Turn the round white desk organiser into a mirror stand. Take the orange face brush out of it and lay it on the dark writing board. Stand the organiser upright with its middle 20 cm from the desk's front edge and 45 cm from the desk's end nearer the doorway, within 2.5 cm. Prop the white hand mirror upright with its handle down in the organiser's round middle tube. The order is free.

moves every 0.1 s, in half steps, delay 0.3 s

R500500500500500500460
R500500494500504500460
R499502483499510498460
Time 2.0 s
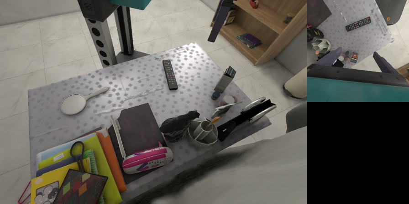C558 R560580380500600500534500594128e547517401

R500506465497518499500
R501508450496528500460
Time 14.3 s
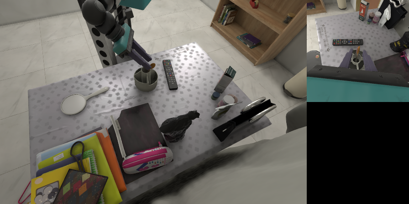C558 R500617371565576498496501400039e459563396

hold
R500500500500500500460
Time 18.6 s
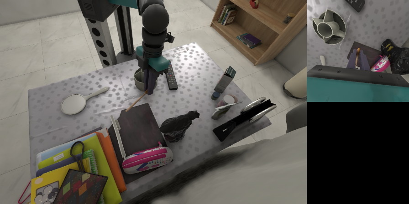C558 R499626337492598480562489422012e499556376

R491560454487480525500
R496560469492488516500
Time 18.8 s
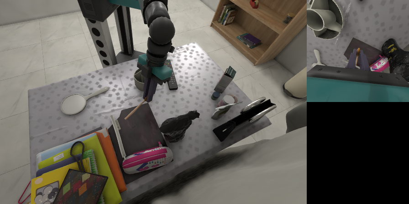C558 R497631331483595474569493428012e504562374

R498556486495494509500
R500542496
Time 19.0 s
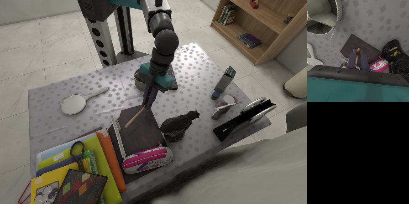C558 R496637326476592468575497434012e507569373

R500526500500500500533
hold
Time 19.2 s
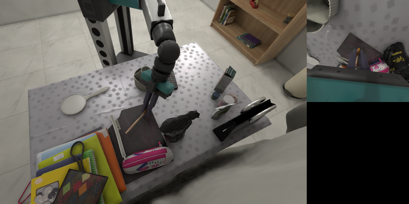C558 R496644323472589465577499437012e510577372

R500504500
hold
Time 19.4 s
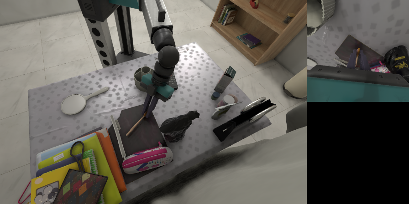C558 R496648322472589464578499437012e510582372

hold
hold
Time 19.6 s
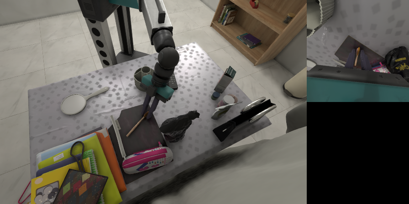C558 R496649323472589464578499437031e510583372

hold
hold
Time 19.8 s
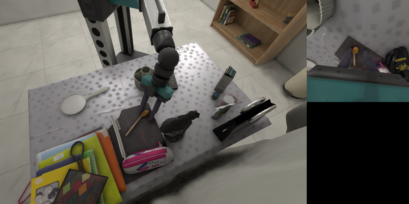C558 R496649322472589464578499437045e510583372

hold
R500486500
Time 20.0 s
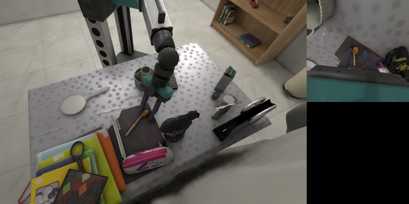C558 R496649322472589464578499437045e510583371

R496470502499500498540
R483450507501502497540
R465440515505504496540
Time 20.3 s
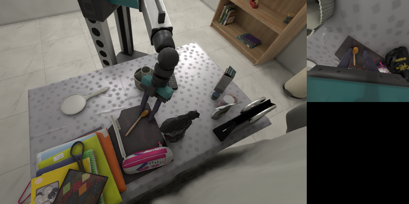C558 R496649322472589464578499437045e510583371

R435456527508506492540
R409480536511508489540
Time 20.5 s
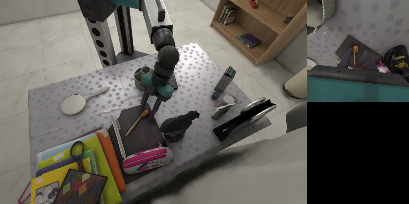C558 R496646323472589464578499437045e510580372

R396494542512510488540
R395496540512510488528
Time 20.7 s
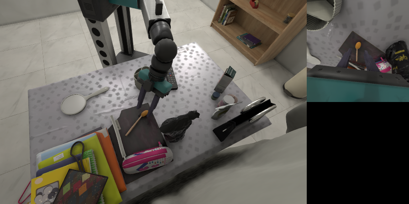C558 R493640324473590466577499436060e506574372

R394496538512510488500
R392498532512510488500
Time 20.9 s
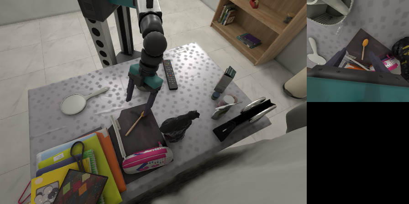C558 R483637328476592470575498434100e497571374

R389498525512510488500
R390496518512510488500
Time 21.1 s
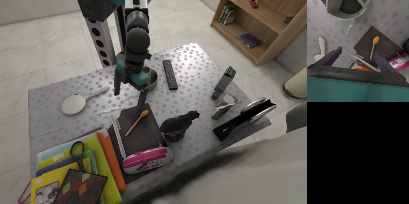C558 R472637332479594475572498431128e486569375

R389494510512510488500
R389496504512510488500
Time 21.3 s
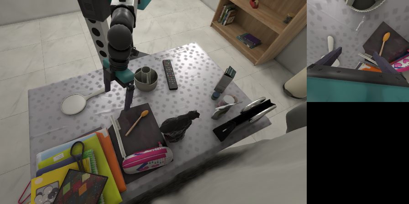C558 R461636335483596479570497429128e474568375

R388496497512510488500
R389496495512510488500
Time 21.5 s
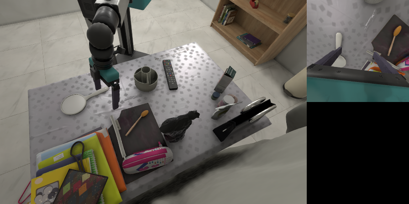C558 R449636338486598484567497426128e461567373

R397496493511510491500
R409496495510510492500
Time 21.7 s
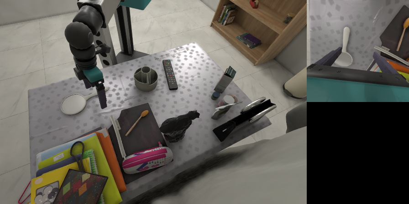C558 R438636338491599489564498424128e449565370

R435498495508506494500
R460498497505504496500
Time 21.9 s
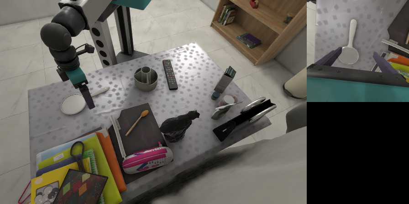C558 R426635337495600494562498421128e436565366

R482500499
hold
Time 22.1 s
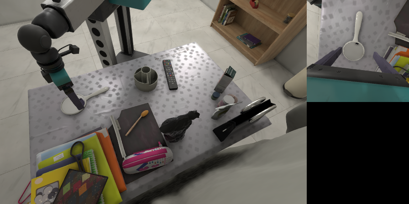C558 R416635337498600498559499419128e425564362

R499500498
hold
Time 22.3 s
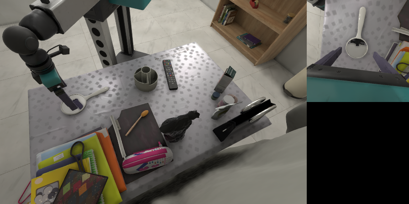C558 R412635336500600500558500418128e420564360

hold
hold
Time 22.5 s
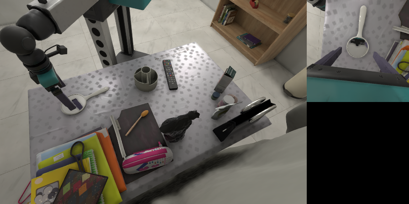C558 R411635336500600500557500418128e419564360

R500510500
R500524500
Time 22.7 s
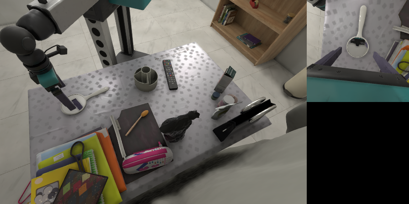C558 R411635336500600500557500418128e419564360

R500544500
R500556500
R500554500
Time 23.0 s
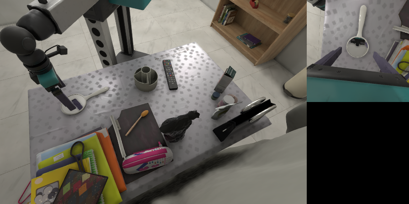C558 R411635336500600500557500418128e419565360

R500542500
R500530500
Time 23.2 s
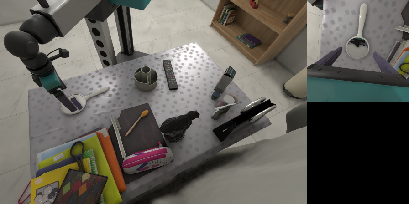C558 R410640336500600500557500418128e419568360

R500524500
R502516499
